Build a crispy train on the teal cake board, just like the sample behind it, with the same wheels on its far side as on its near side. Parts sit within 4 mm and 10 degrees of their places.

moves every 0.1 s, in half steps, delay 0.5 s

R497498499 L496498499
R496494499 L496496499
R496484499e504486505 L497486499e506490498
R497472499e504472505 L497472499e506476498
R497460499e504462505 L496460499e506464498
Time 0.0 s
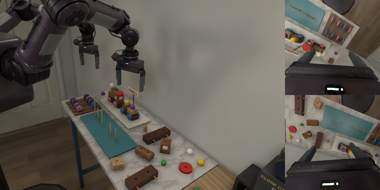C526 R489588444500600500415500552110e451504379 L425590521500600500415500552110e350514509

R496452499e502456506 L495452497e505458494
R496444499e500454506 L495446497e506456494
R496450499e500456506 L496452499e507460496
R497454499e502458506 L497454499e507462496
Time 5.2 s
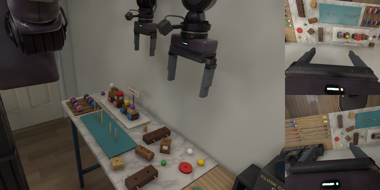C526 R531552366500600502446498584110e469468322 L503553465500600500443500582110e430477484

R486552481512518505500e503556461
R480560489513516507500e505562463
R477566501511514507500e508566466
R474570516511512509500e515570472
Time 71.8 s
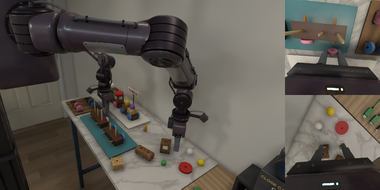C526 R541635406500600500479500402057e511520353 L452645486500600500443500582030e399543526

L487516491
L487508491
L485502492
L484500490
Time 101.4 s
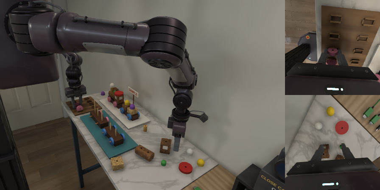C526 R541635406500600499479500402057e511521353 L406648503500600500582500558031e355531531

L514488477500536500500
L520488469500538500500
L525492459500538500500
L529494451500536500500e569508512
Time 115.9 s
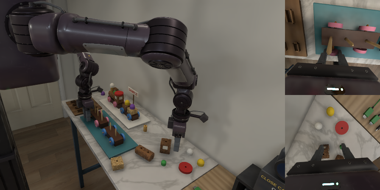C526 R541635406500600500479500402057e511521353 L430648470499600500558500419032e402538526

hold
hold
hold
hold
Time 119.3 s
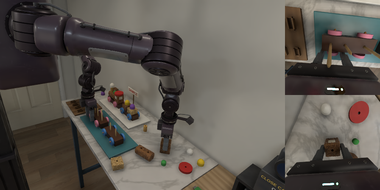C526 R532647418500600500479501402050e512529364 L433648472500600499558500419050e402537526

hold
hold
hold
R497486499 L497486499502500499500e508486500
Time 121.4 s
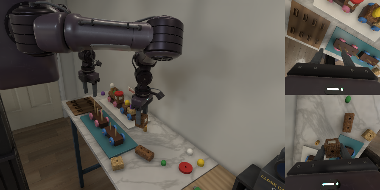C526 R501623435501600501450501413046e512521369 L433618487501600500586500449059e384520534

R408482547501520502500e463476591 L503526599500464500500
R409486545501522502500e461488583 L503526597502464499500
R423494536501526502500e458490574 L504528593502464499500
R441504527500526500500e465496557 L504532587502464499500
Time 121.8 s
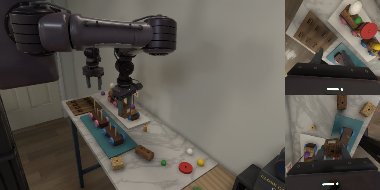C526 R481617445501600501439501421046e510521384 L433618508500600500597500475059e371518534

R467510514500518500500 L504532580502464499500
R486516502501510502500 L503532572500464500500
R499510498 L504530561500464500500
L505530549502464499500
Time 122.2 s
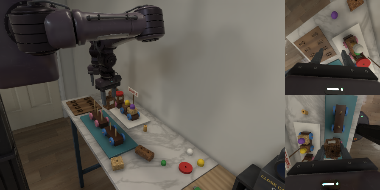C526 R460614456501600501428501431046e503516403 L434624531500600499600500503059e368520534

R501498496502500499500 L500528535502464499500
L498524521502468499500
L499518509502478499500
L499514503500488500500
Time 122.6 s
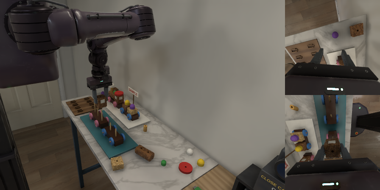C526 R452616460500600500419500442046e498517411 L435632550500600499595500531059e373523534

L499508498
hold
L499498498502500499500
hold
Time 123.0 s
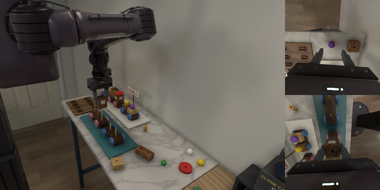C526 R452616460500600501418501442046e498517411 L435638558500600500584500555059e377528534

L499498496
hold
hold
L501496496
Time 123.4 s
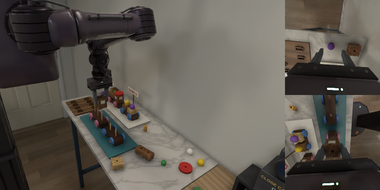C526 R452616460500600501418501442046e498517411 L435641559500600499581500559059e378529534

R501500496 L503496495
hold
hold
L499496496
hold
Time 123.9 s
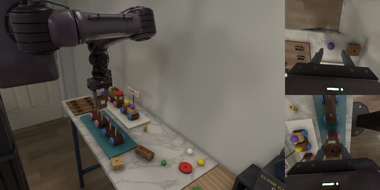C526 R452616460500600501418501442046e498517411 L435641559501600500581500559059e378529534

R499502496
R499510496498500501500
R498516494
R496518495
R499520496
R499528498
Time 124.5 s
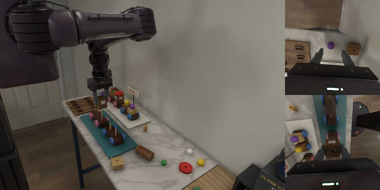C526 R452617460500600501418501442046e498517411 L436640559501600500581499559059e378529534

R499536498
R499542496
R501544496
R499542496
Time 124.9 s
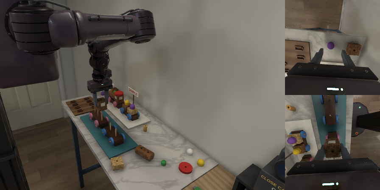C526 R452620460500600500418500442046e498520411 L436640559501600500581500559059e378529534

R499536496e492514509
R499524498e492510509
R499514498
hold
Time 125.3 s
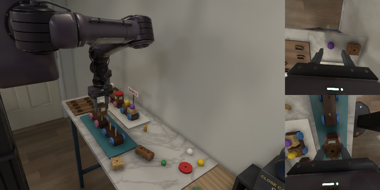C526 R452628460500600500418500442046e497524412 L436640559501600500581499559059e378529534

hold
R499500496500500500513
hold
hold
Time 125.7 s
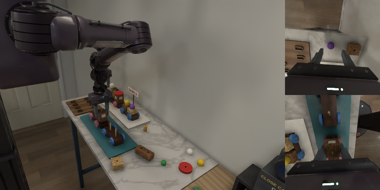C526 R452636460500600500418500442046e495528414 L436641559501600500581499559059e378529534

hold
hold
hold
R501496497
R501488497 L499498496500494500500
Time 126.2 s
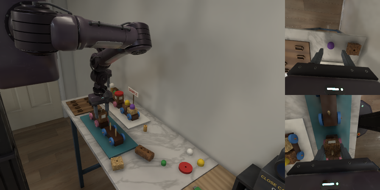C526 R452637460500600500418500442046e495529414 L436640559501600500581499559059e378529534

R499474498 L499498496500488500500
R499458496501502502500 L499498498500480500500
R500444494 L502496499499470498500
R507446477500506500500 L504496501497466499500
R517460453500510500500 L505496503498464501500
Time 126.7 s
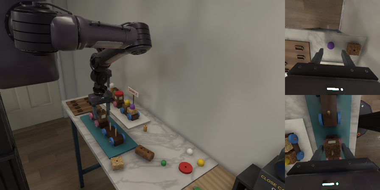C526 R452636460500600500418500442059e495529414 L436640559501600500580500560059e378529534

R528480429500510500500e533480446 L511496503499464498500
R537494409498510501500 L514494504499464498500e518504499
R538504400498508501500 L514494506499464498500
R538512400500508500500 L518494509499464498500
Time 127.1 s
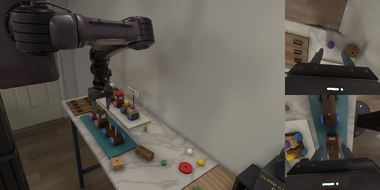C526 R452627459499600500418499443059e497525412 L436640559501600500568500573059e378530534

R537518403500508500500 L516496510500466500500
R537520403500508500500e522498403 L518496509500466500500
R537522403500506500500 L519496513501464497500
R538526405500506500500 L521496512501464497500
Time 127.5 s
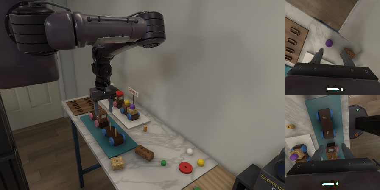C526 R459623443499600499413499450059e505520399 L439640561502600499545500589059e379531533

R535530403500508500500e491534369 L520496511499464498500
R536532405500510500500e474548355 L520496511499464498500
R534536412499510498500e466538370 L518494511501466497500
R530540422499510498500e462522405 L518496509501466497500
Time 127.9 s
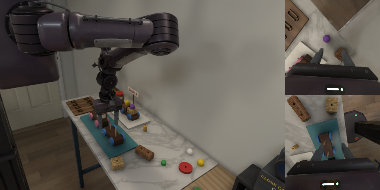C526 R468627422499600500411499455059e511520378 L443639563503600499519500598059e383533533

R520538450500508500500e473516448 L514500510499464498500
R508528479500506500500e490512480 L514500512499464498500
R503516495e497510499 L514502512502466499500
L513502509502466499500
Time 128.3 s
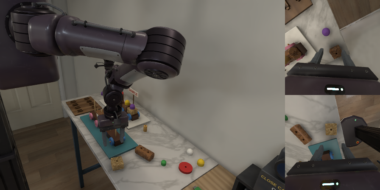C526 R476634401499600500408499461059e510526349 L448639567505600500491500600059e387535532

L508500506501466497500
L504500501501466497500
L500504500500476500500
L498510501500488500500
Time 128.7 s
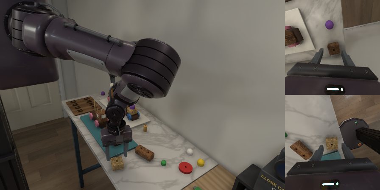C526 R480641392499600500406499466059e504530334 L451639569506600502465500594059e392537530

R499500498 L499508498
hold
hold
hold
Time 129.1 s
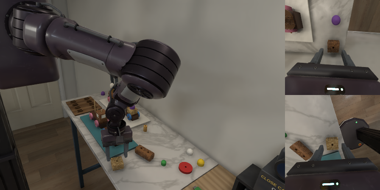C526 R480642392499600500406499466059e504530334 L454640571506600504442500582059e394539529

hold
hold
R498500501 L497498499
R496500501
L497498497
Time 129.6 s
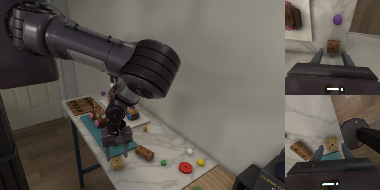C526 R480642392499600500406499466059e504530334 L454641571506600504440500580059e396540528

hold
R499498498
R499498498500500500497
R500506500500502500500
R500516500
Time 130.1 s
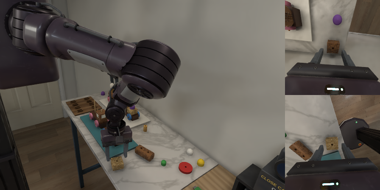C526 R480642393499600500406499466059e504530335 L454641571506600504440500580059e396540528

R500526500
R500532500501502497497
R499528498
R499522498500500500497
R497514499
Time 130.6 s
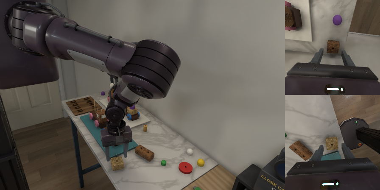C526 R480642393499600500406499467059e504531335 L453641571506600504440500580059e395540528

R499504498500500500497
hold
R497498499502500499497
hold
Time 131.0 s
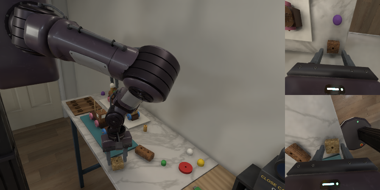C526 R480649393500600500405500468053e505534337 L454642571506600504440500580059e395540528

hold
hold
R499486498
R499470498
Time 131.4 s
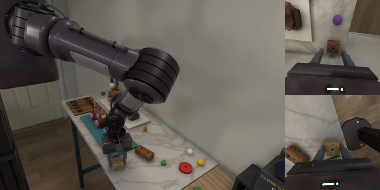C526 R480650393500600499405500468047e505535338 L453641571506600504440500580059e395540528

R500452500
R497442503498498501500
R496444520498492501500
R493452544500486500500e522486550
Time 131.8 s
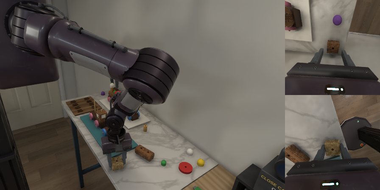C526 R480650393500600500405500468046e505535337 L453641571506600504440500580059e395540528

R488454571500482500500e532490582
R485452588500482500500e532490603
R484454597500484500500e528486611
R485458595500486500500e515488610
